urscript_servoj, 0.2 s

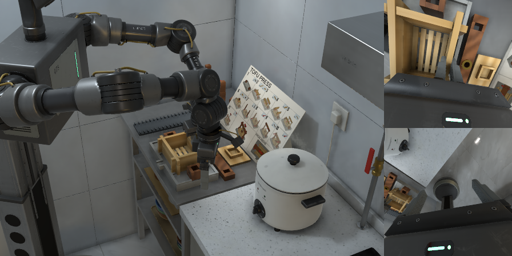R joints 111 13 -119 74 -73 26 150, 616 -177 373, 0 0 -100, 0 -100 0, 110. L joints 82 29 -120 85 -70 -4 -87, 484 332 102, -15 21 -97, 82 58 0, 11. Torso joints 923. Base. Camera 791 -1318 1316, -16 81 -56, 98 19 0
servoj([1.9418, 0.2341, -2.0767, 1.2976, -1.2662, 0.4577, 2.6128]) # right
rq_move(0) # right
servoj([1.4252, 0.5087, -2.1028, 1.4832, -1.2214, -0.0683, -1.5196]) # left
rq_move(230) # left
set_torso([0.923])
set_base([0.000, 0.000, 0.0000])

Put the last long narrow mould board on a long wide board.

servoj([1.4153, 0.5045, -2.1054, 1.4699, -1.2124, -0.0711, -1.5267]) # left
rq_move(255) # left
set_base([0.000, 0.000, 0.0001])
